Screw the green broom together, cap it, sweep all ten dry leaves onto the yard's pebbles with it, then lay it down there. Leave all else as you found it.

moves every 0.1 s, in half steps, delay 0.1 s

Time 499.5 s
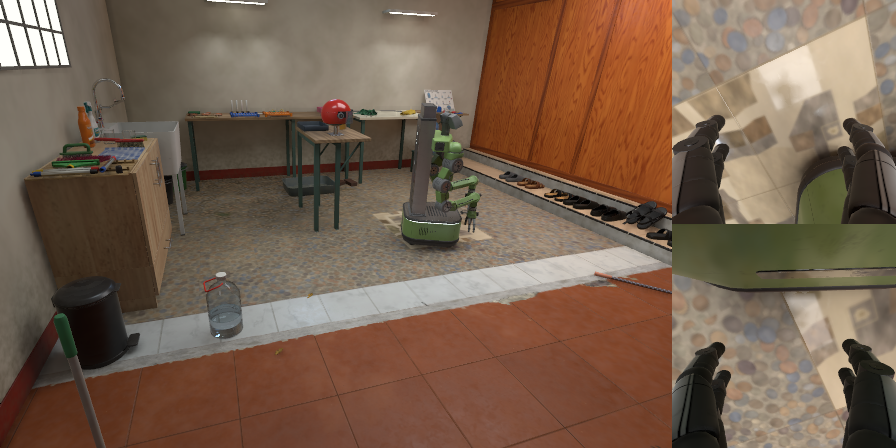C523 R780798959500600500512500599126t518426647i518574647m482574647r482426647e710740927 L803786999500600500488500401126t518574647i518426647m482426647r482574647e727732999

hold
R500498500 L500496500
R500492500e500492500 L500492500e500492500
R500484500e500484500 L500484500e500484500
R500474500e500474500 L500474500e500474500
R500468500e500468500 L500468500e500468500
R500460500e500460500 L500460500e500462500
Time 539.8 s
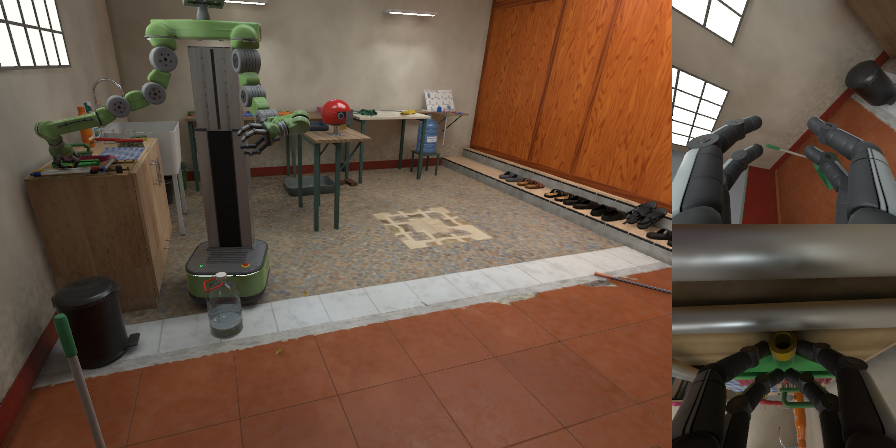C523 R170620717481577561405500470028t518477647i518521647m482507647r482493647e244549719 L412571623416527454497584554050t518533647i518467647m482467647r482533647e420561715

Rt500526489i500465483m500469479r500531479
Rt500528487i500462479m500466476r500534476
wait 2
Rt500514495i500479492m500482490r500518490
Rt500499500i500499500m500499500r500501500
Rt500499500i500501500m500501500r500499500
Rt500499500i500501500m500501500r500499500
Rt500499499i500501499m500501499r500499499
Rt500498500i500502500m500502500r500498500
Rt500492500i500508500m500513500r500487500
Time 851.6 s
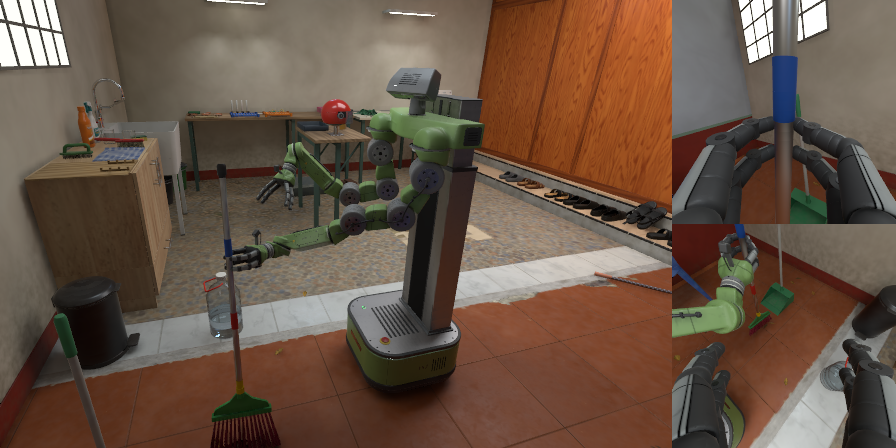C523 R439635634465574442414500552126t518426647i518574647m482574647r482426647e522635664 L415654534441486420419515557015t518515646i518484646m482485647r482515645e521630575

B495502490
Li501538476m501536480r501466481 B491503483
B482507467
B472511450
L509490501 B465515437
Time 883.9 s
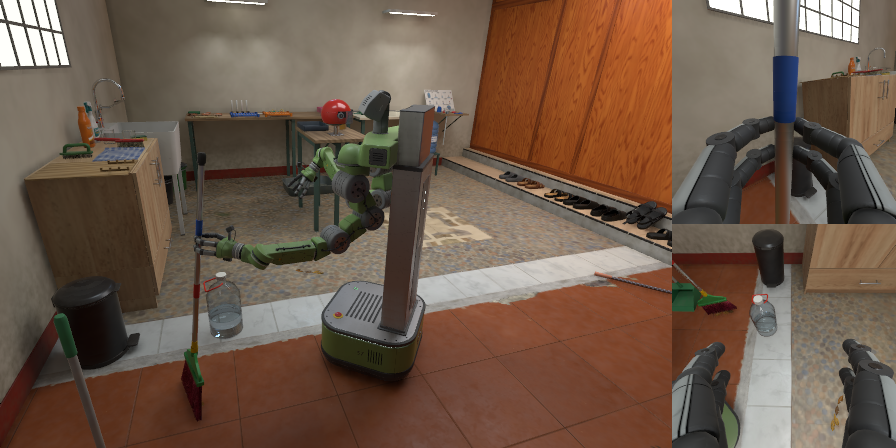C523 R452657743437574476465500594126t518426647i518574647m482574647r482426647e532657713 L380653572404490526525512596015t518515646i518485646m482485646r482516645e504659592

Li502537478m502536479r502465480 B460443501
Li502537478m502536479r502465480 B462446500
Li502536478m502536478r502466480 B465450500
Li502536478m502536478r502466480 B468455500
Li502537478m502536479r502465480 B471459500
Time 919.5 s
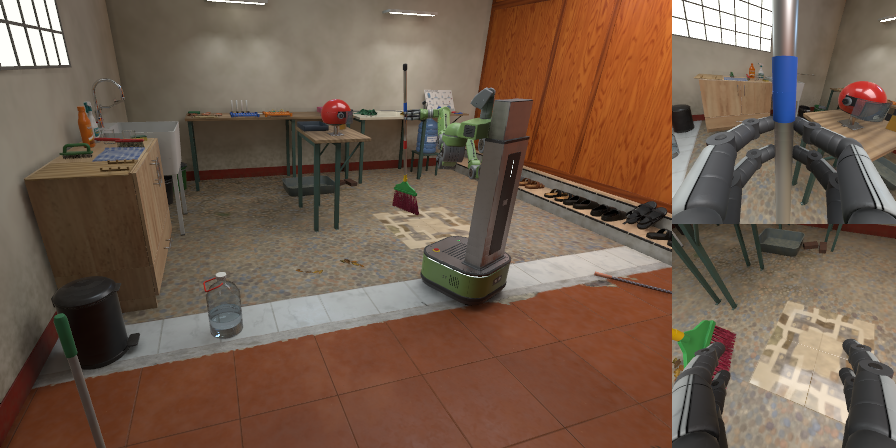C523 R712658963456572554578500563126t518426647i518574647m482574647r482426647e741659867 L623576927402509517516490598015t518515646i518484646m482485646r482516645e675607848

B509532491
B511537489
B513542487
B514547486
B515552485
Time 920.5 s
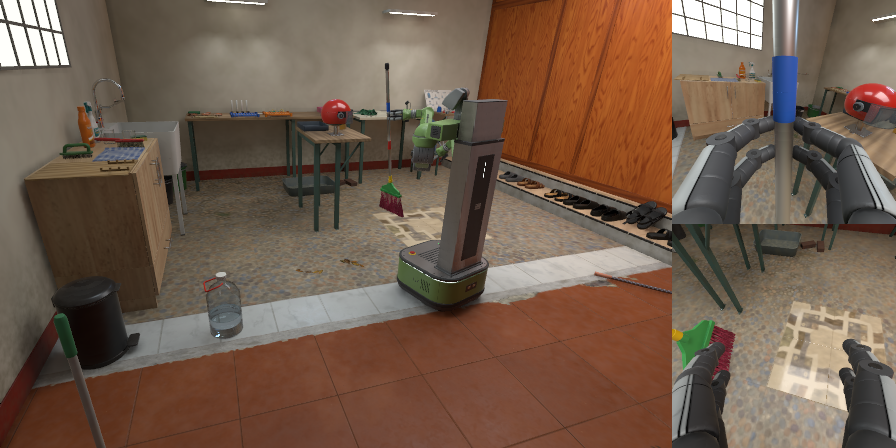C523 R683658945461572558583500555126t518426647i518574647m482574647r482426647e703659847 L591576917404509526525490596015t518515646i518484646m482485646r482515645e636607835

B521571479
Lt499473486i501537478m501537478r501466481 B521573478
B522574477
B522574478
B523575478
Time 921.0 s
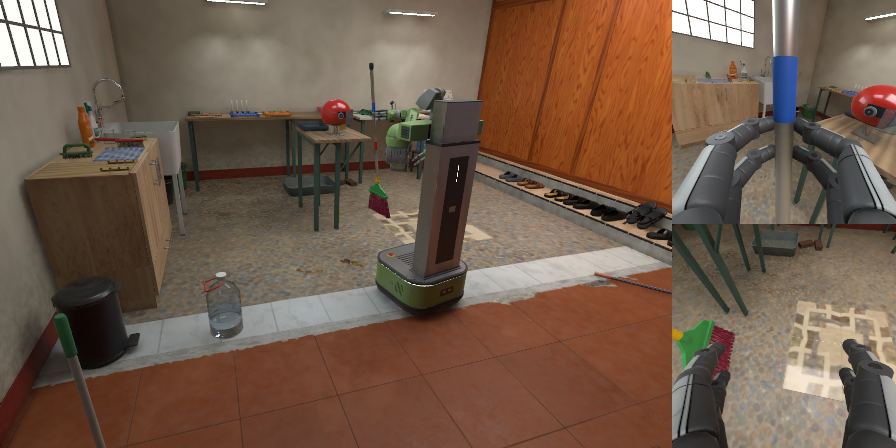C523 R659658933466572561587500549126t518426647i518574647m482574647r482426647e672659833 L565576912406509533532490594015t518515646i518484646m482485646r482515645e604607826

B523575478
B522574478
B521572479
B521570479
B520568480
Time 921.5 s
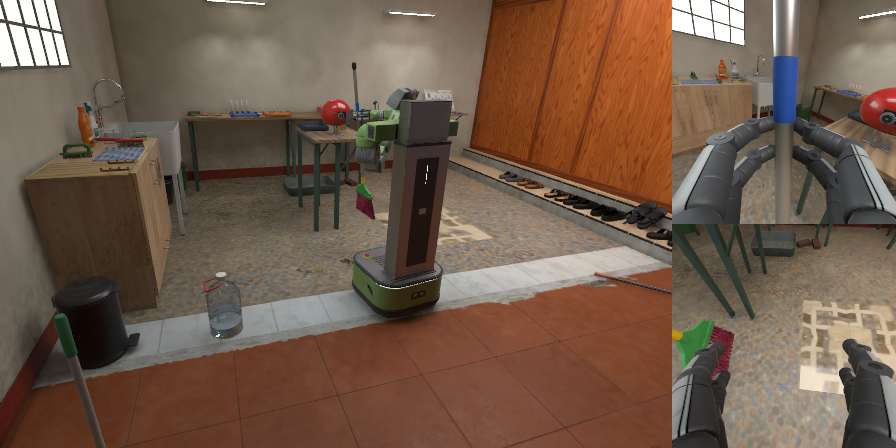C523 R633658922471572563591500542126t518426647i518574647m482574647r482426647e638659822 L538576909409509541540490591015t518515646i518484646m482485646r482515645e570607820

B520566480
B518562481
B518558482
B516554484
B515550485
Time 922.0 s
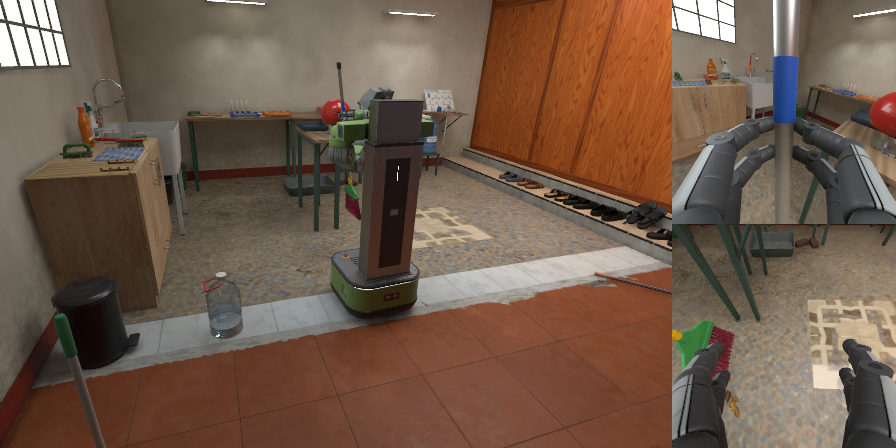C523 R611658914475572565593500535126t518426647i518574647m482574647r482426647e609659815 L514576908412509547546490588015t518515646i518485646m482485646r482515645e540607817

B513546487
B511541488
B510535490
B508529491
B507523493
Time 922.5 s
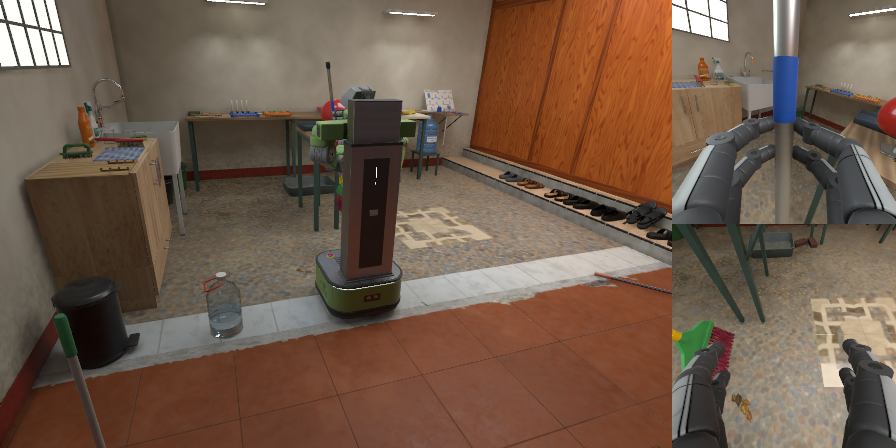C523 R595658910479572566595500531126t518426647i518574647m482574647r482426647e588659810 L498576908414509551550490586015t518515646i518485646m482485646r482515645e520607816

B505517495
B503512497
hold
hold
hold
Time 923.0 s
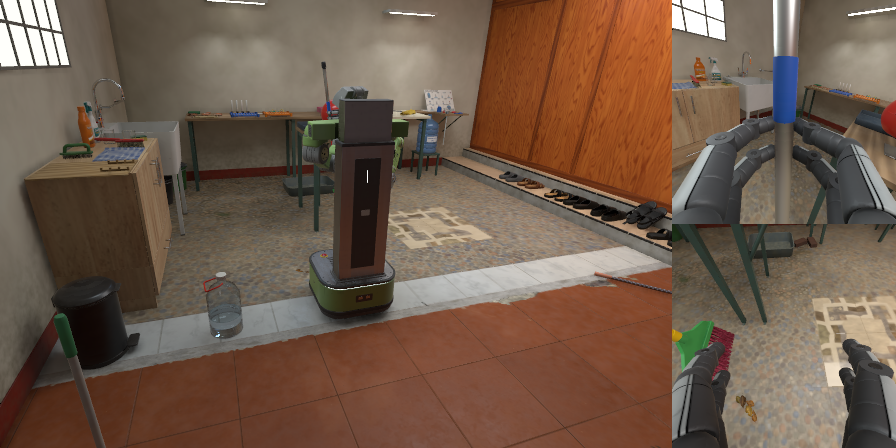C523 R589658909480572566596500530126t518426647i518574647m482574647r482426647e580659809 L492576908415509552551490585015t518515646i518485646m482485646r482515645e512607816

hold
hold
hold
hold
hold
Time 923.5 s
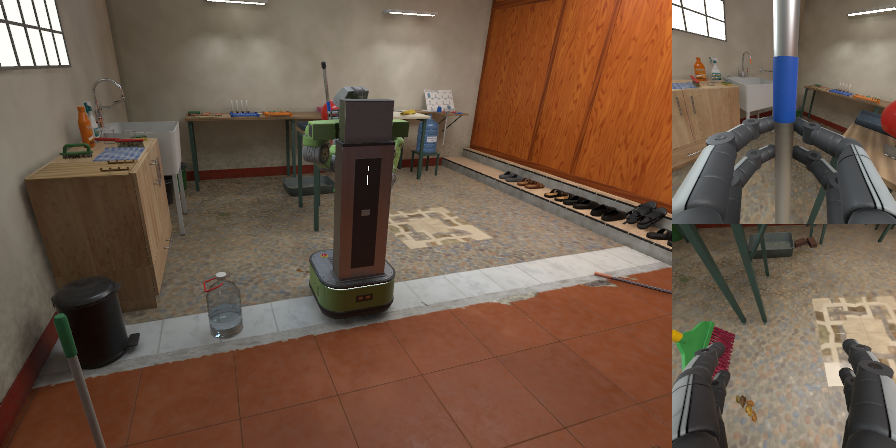C523 R589658909479572566596500530126t518426647i518574647m482574647r482426647e581659809 L492576908415509552551490585015t518515646i518485646m482485646r482515645e512607816

hold
hold
hold
hold
hold
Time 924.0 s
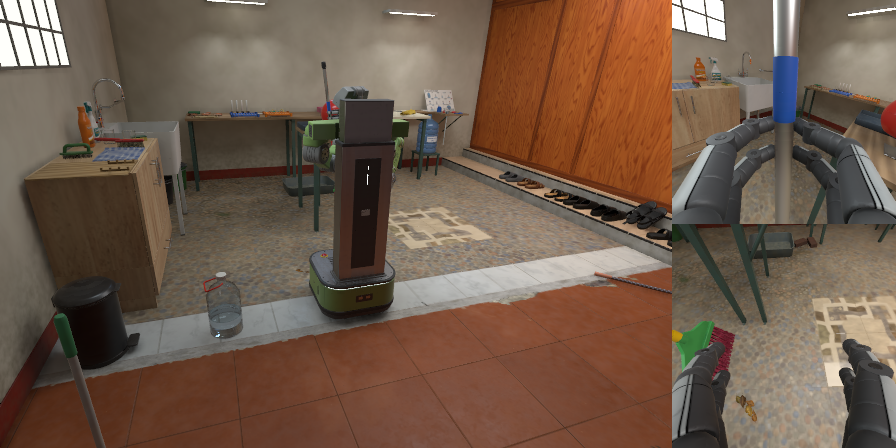C523 R589658909479572566596500530126t518426647i518574647m482574647r482426647e581659809 L493576908415509552551490585015t518515646i518485646m482485646r482515645e512607816

hold
hold
hold
hold
hold
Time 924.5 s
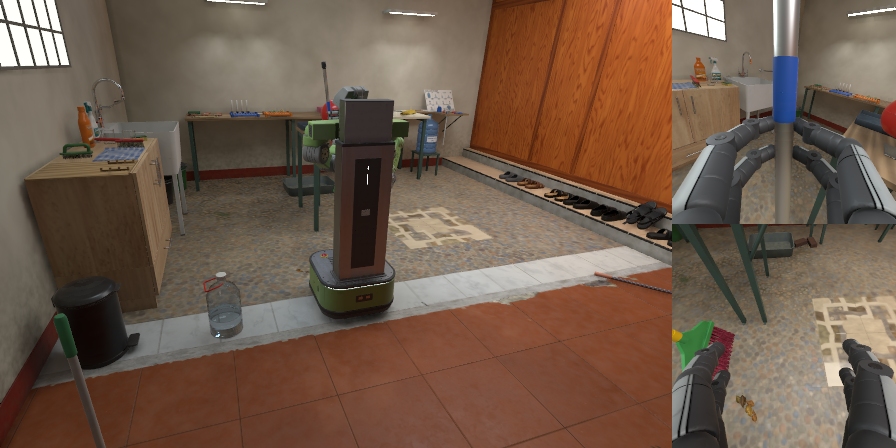C523 R589658909479572566596500530126t518426647i518574647m482574647r482426647e580659809 L493576908415509552551490585015t518515646i518485646m482485646r482515645e512607816

L498498496
R500506497e500508503 L498504496e500506503
R500516497e500518503 L498514496e500516503
R498526499e500530503 L500526497e500526503
R498534499e500536503 L500534497e500534500
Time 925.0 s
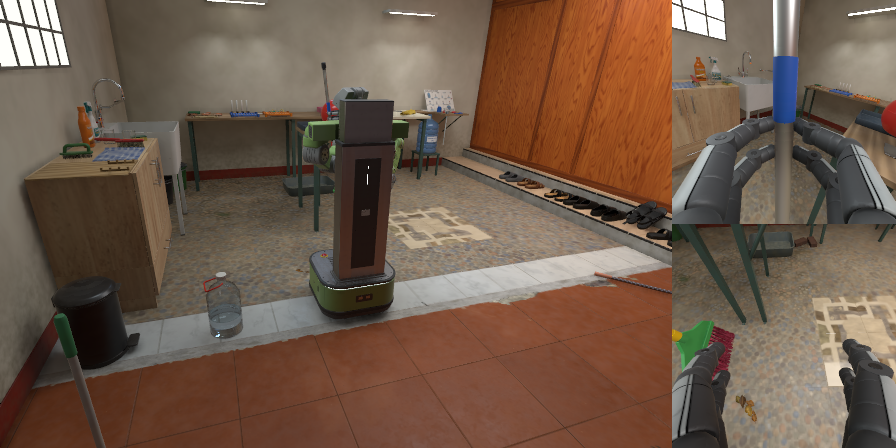C523 R589660909479572566596500530126t518426647i518574647m482574647r482426647e580661809 L492578908415509552551490585015t518515646i518485646m482485646r482515645e512609816

R500544497e500544500 L500544497e500542500
R500552497e500550497 L498550496e500550500
R500552497e498552499 L498552496e500552500
R498550499e500550500 L498548496e499548502
R498544499e500546500 L498542496e500542503
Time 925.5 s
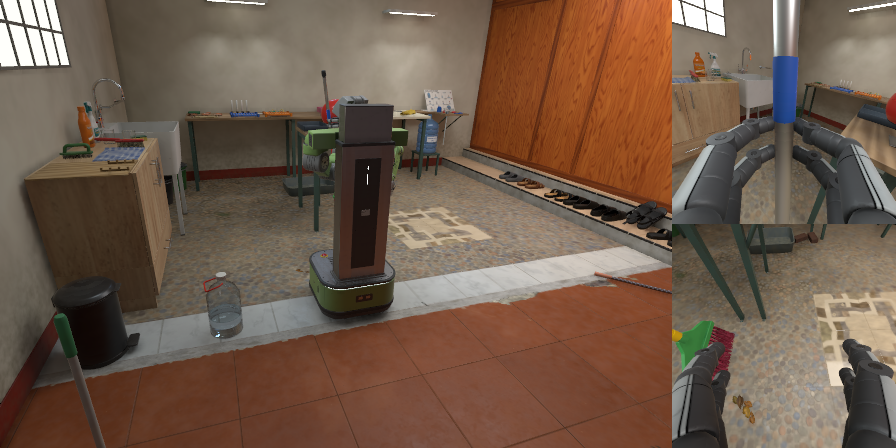C523 R589672909479572566596500530126t518426647i518574647m482574647r482426647e580673809 L493590908415509552551490585015t518515646i518485646m482485646r482515645e512621816

R498542499e500544500 L498540496e500542503
R500542497e500544500 L498540496e500542503
R500540497e500544503 L500540497e502540501
R500540497e500544503 L500540497e500540500
R498538499e500544503 L500538497e500540500
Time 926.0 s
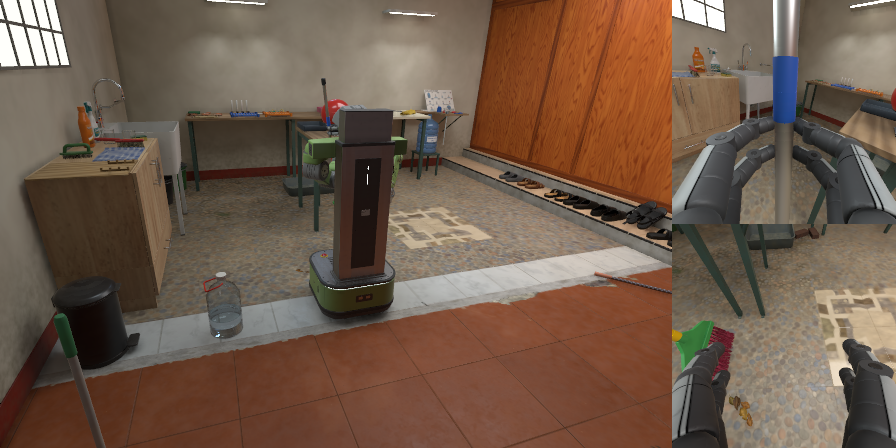C523 R589684909479572566596500530126t518426647i518574647m482574647r482426647e580684809 L492602908415509552551490585015t518515646i518485646m482485646r482515645e512633816

R498542499e500544500 L498540496t501473485r500467481e500542500
R500540497e500542500 L498540496e499540502
R500538497e502540501 L498538496e499538502
R500538497e502542501 L500538497e500538503
R498542499e500544503 L500540497e500540503
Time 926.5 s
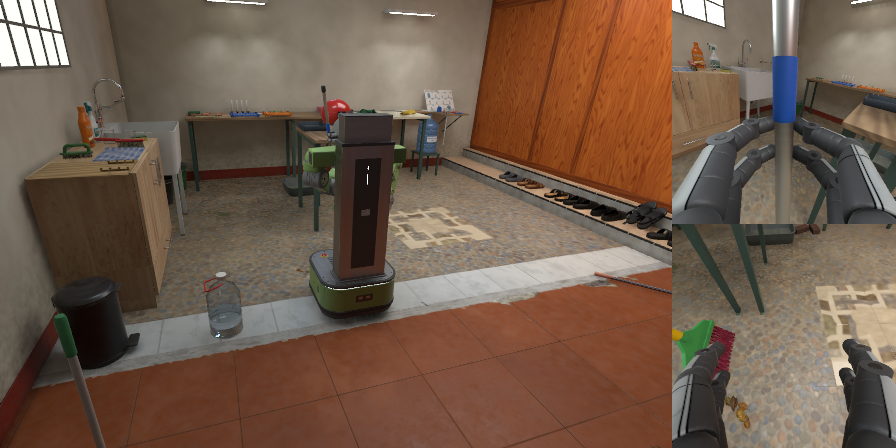C523 R589695909479572566596500530126t518426647i518574647m482574647r482426647e580695809 L492613908415509552551490585015t518515646i518484646m482485646r482516645e512643816

R498542499e502544501 L500542497e500542503
R498540499e500542503 L498538496e500540500
R500536497e502542501 L498538496e499538502
R501538498e502542501 L500538497e500538503
R501538498e502540501 L500538497e500540503
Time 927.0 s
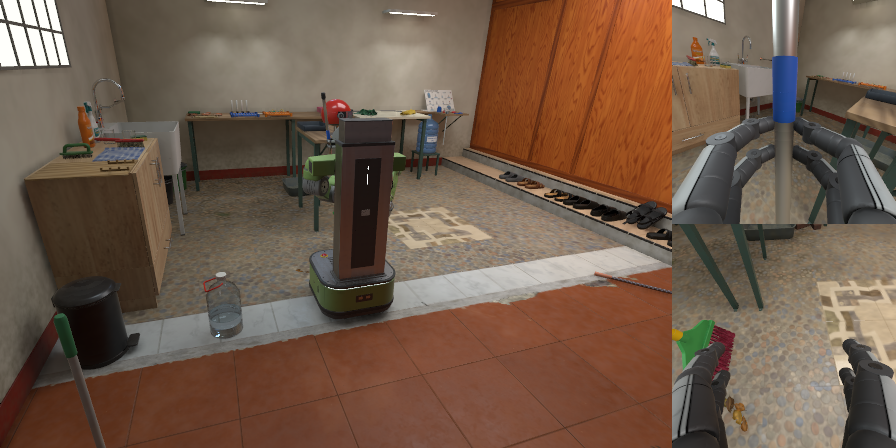C523 R589706909479572566596500530126t518426647i518574647m482574647r482426647e580706809 L492624908415509552551490585015t518515646i518484646m482485646r482515645e512654816

R498538499e500540500 L500536497e500538503
R498536499e500540500 L498536496e499536502
R498534499e500538503 L498534499e499534502
R501528498e502534504 L498528499e500530503
R500520497e502528504 L500518497e502524504
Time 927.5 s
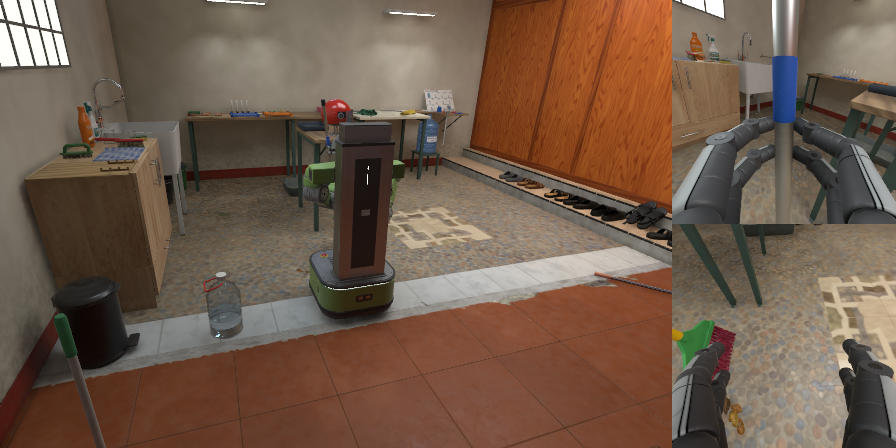C523 R589716909479572566596500530126t518426647i518574647m482574647r482426647e580717809 L492634908415509552551490585015t518515646i518484646m482485646r482515645e512665816

Re500516503 Le500512503
R498500499
hold
hold
hold
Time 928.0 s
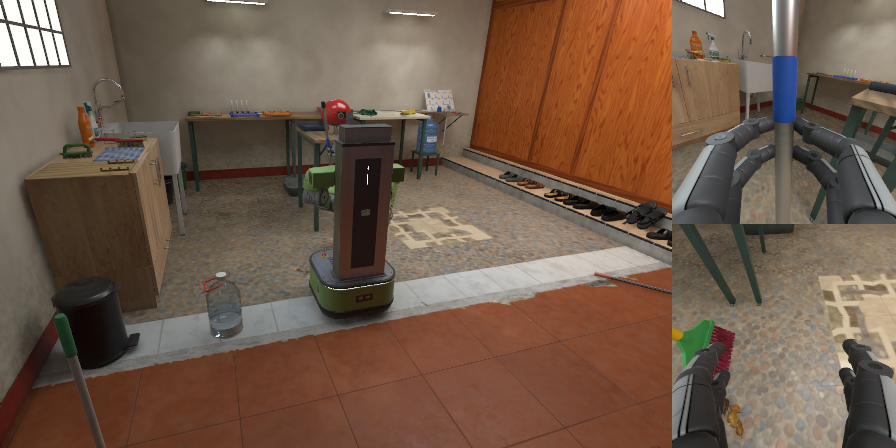C523 R589719909479572566596500530126t518426647i518574647m482574647r482426647e581720809 L493636908415509552551490585015t518515646i518484646m482485646r482515645e513668816

hold
hold
hold
hold
hold
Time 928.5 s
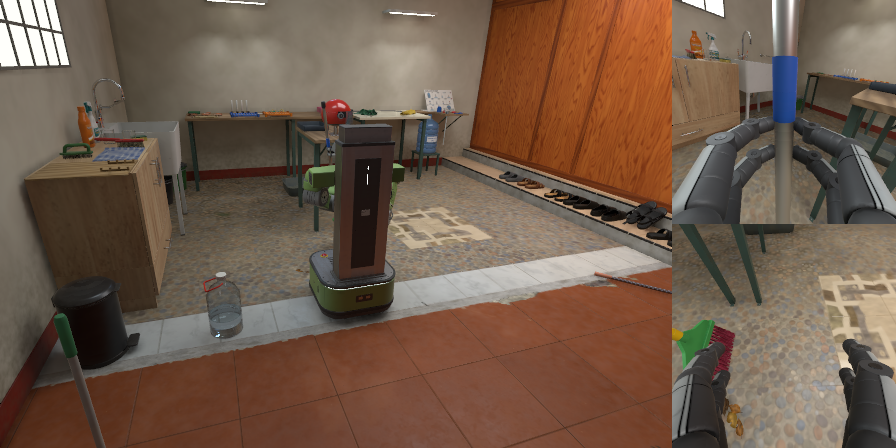C523 R589719909479572566596500530126t518426647i518574647m482574647r482426647e581720809 L493636908415509552551490585015t518515646i518484646m482485646r482515645e513668816

hold
L489506495
L477518491501500496500
L460536486503500492500
L447548482504500491500
L430560477504498488500
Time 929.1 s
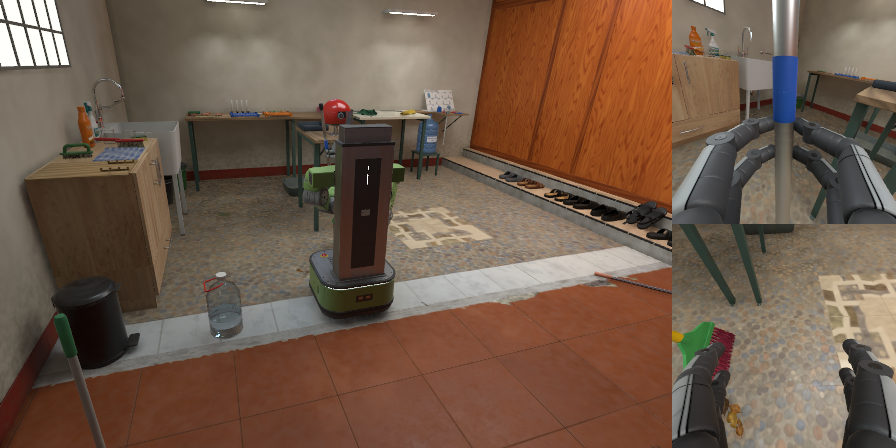C523 R589719909479572566596500530126t518426647i518574647m482574647r482426647e581720809 L488640907416510552551488585015t518515646i518485646m482485646r482515645e510673815

L420564475505498486500
L412560471506498485500
L409550469504498484500
L404538468506498482500
L403536467506498482500
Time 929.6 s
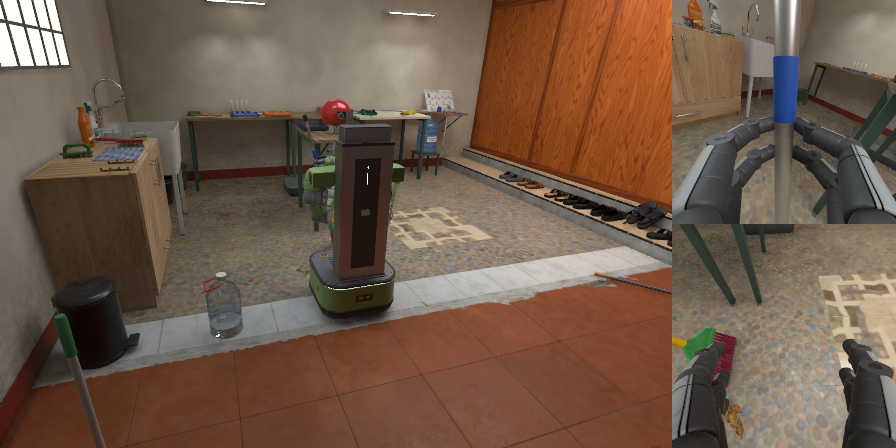C523 R589719909479572566596500530126t518426647i518574647m482574647r482426647e581720809 L468656901417518553549480585015t518515646i518485646m482485646r482515645e498690809

L400538468506496482500
L400538465504496481500
L401544466505498479500
L403548467507498480500
L406556470507498480500
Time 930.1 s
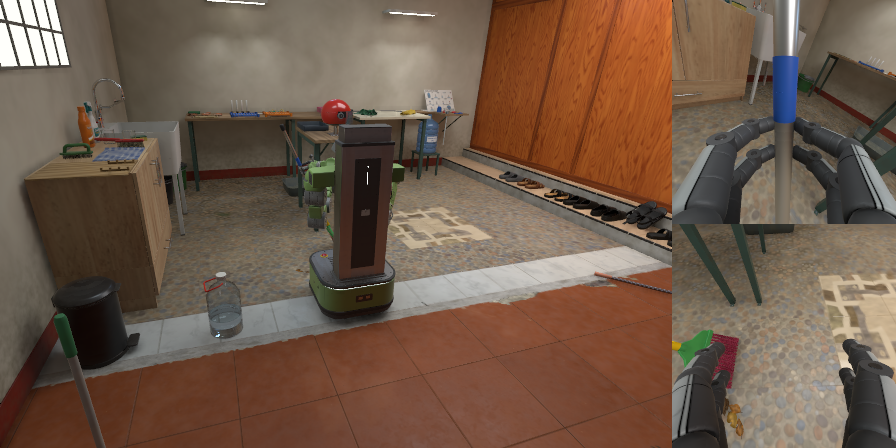C523 R589719909479572566596500530126t518426647i518574647m482574647r482426647e581720809 L443667893420528553544469584015t518515646i518485646m482485646r482515645e484701803

L412560471505496479500t500473486i500536479m500537477r500467482
L421572473505496476500
L434580475506498475500
L454590479509498474500
L470596483509498474500
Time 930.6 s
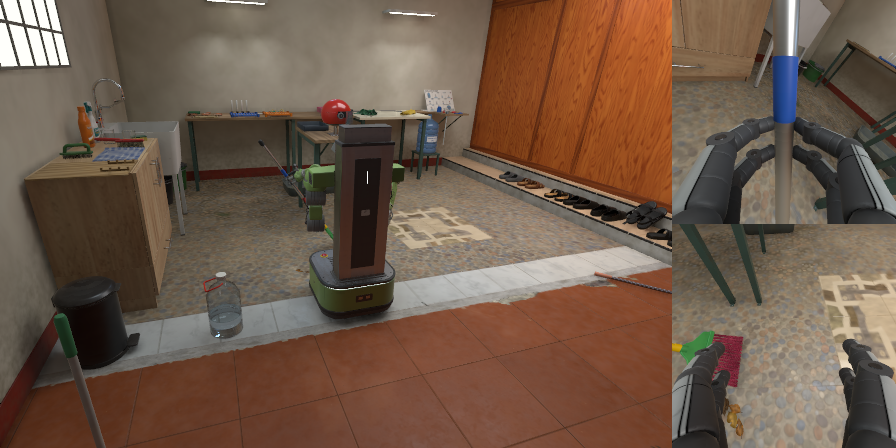C523 R589719909479572566596500530126t518426647i518574647m482574647r482426647e581720809 L422685886425540553536457583015t518515646i518485646m482485646r482516646e473711795

L491602489506498475500
L509604494506498475500
L524604500506498475500
L535604503506498475500
L539602504505500476500
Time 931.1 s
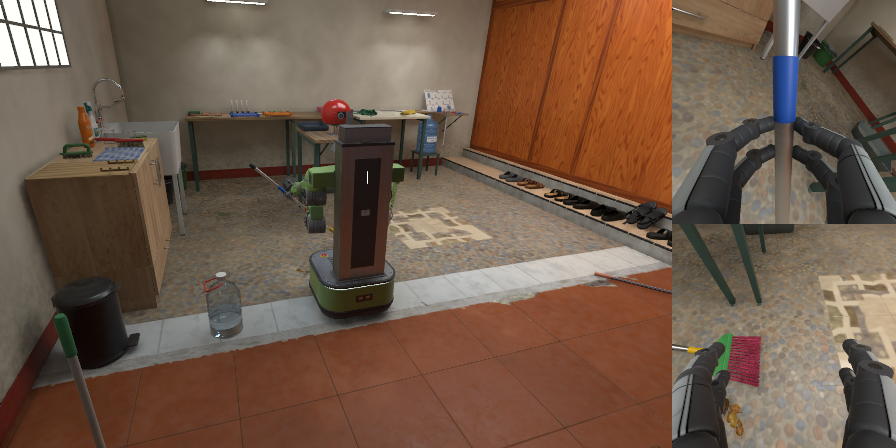C523 R589719909479572566596500530126t518426647i518574647m482574647r482426647e581720809 L420711884434552555525446580015t518515646i518485646m482485646r482515646e471722786

L538604505505500476500
L538602505506500477500
L538602505506500477500
L536602504505500479500
L534602504505500479500
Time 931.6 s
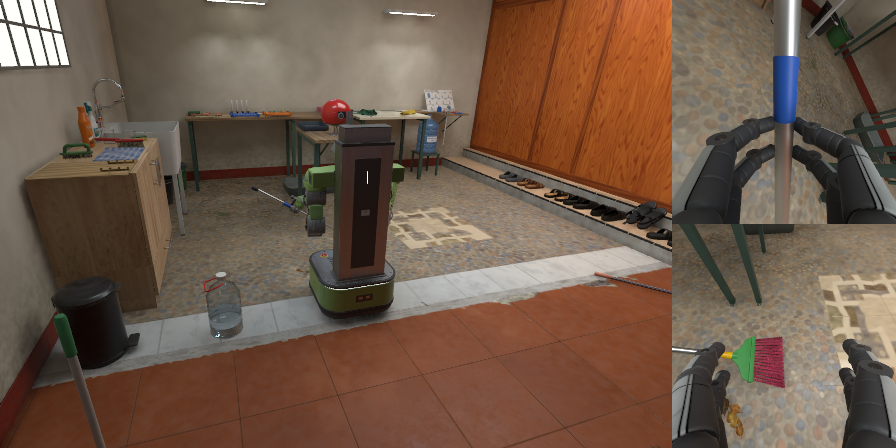C523 R589719909479572566596500530126t518426647i518574647m482574647r482426647e581720809 L430739885444560557513439578015t518515646i518485646m482485646r482515646e473731779

L532600503505500479500
L532600503505500479500
L534600504505500479500
L534602504505500479500
L532602503504500481500
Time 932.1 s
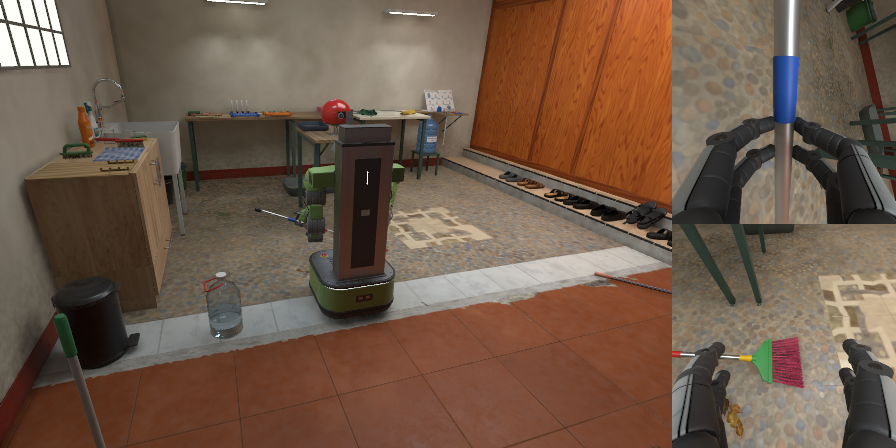C523 R589719909479572566596500530126t518426647i518574647m482574647r482426647e581720809 L439766887454566559503435576015t518515646i518485646m482485647r482515646e474738774

L530602502504500481500
L532600503507500480500
L532602503507500480500
L532604503507500480500
L532602503507502480500
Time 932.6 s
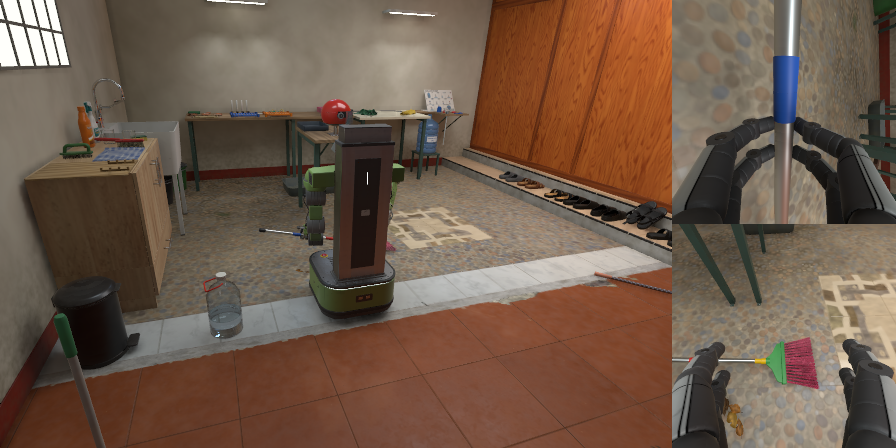C523 R589719909479572566596500530126t518426647i518574647m482574647r482426647e581720809 L448793888464570561492432573015t518515646i518485646m482485647r482515646e475743773

L529594504506502482500
L525586503506500482500t500474486m500538476r500467481
L519572501504500484500
L513560499503502485500
L506544499504502488500
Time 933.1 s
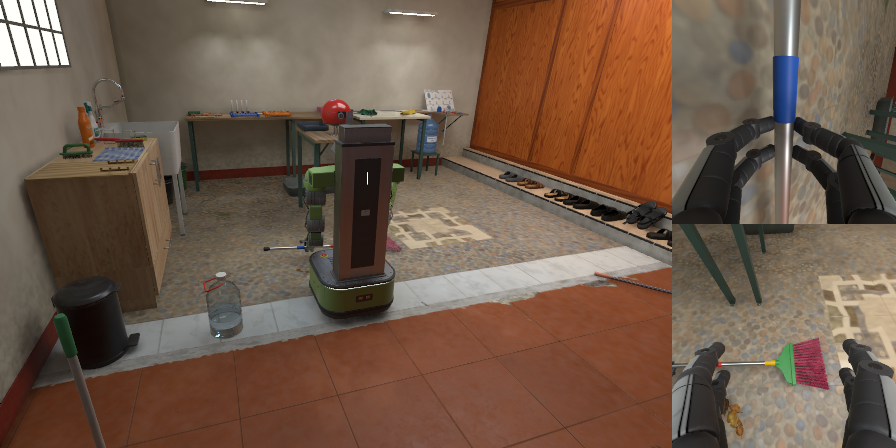C523 R589719909480572566596500530126t518426647i518574647m482574647r482426647e581720809 L455817889474572564482431570015t518515646i518484646m482485647r482515646e475745777

L501534498
L500522500502500494500
L500512500
L501504498
hold
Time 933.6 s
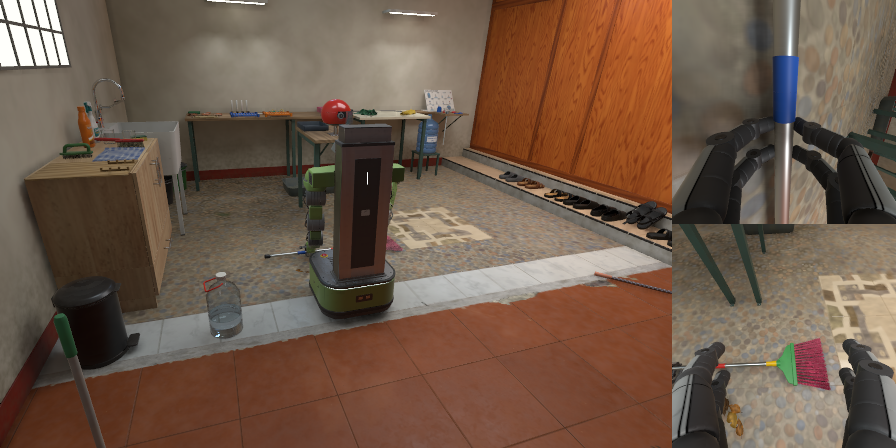C523 R589719909479572566596500530126t518426647i518574647m482574647r482426647e581720809 L456826889478572566479430568015t518515646i518484646m482485647r482515646e474745779

hold
hold
L500498500500502497500
hold
L502500501500500500500t500486494i500520491m500521490r500482492
Lt500501500i500501500m500501500r500499500
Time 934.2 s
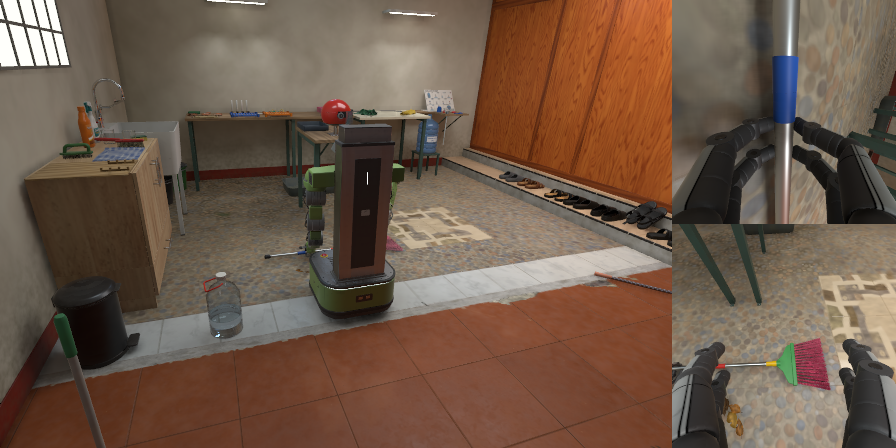C523 R589719909479572566596500530126t518426647i518574647m482574647r482426647e581720809 L456826889478572566479430569015t518515646i518484646m482485647r482515646e474745779

Li500499500m500499500r500501500
Lt500502500m500500499r500502500
Lt500502500i500500499m500500499r500502500
Lt500503500i500499499m500499499r500503500
Lt500505500i500496499m500495499r500505500
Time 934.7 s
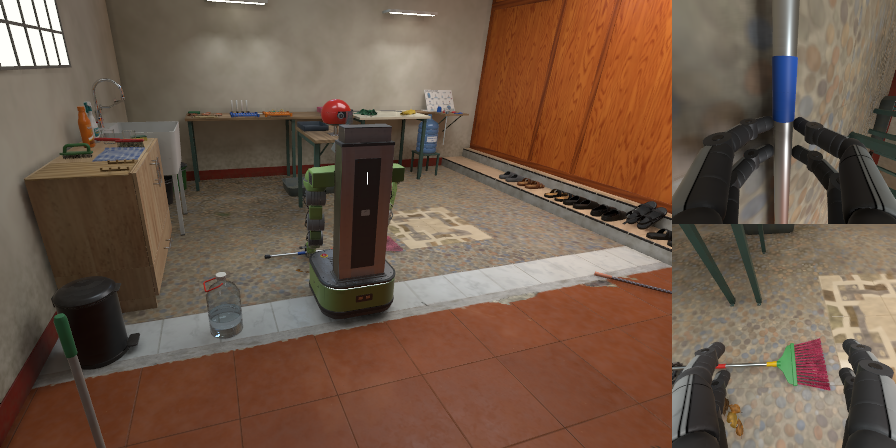C523 R589719909479572566596500530126t518426647i518574647m482574647r482426647e581720809 L456826889478572566479430569021t518517646i518481647m482481647r482517646e474745780

Li500496500m500495500
Lm500497500
hold
L501496496t500503500i500497500m500498500r500503500
L501490491
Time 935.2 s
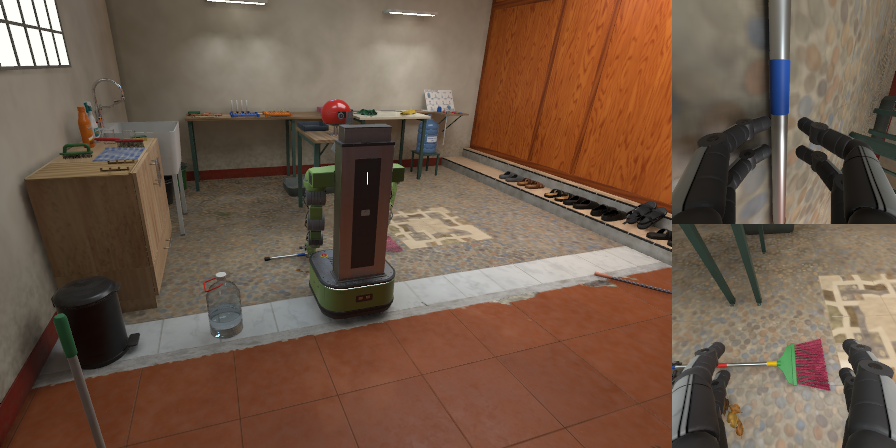C523 R589719909479572566596500530126t518426647i518574647m482574647r482426647e581720809 L456826889478572566479430569029t518522646i518478646m482477646r482522646e474745780

L503482485
L508472479
L509462474t500506500i500494500m500493500r500506500
L507450476t500512500i500488500m500488500r500512500
L503434490t500516500i500484500m500484500r500516500
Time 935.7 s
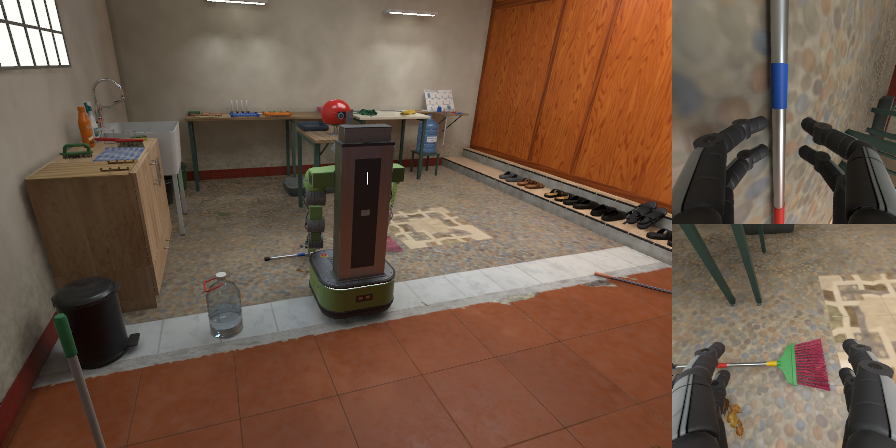C523 R589719909479572566596500530126t518426647i518574647m482574647r482426647e581720809 L457820884478572566479430569040t518528646i518472646m482472647r482528646e475746772

L498418506t500517500i500482500m500482500r500518500
L494404518
L493398524r500508500
L491396526i500497500
L491394526
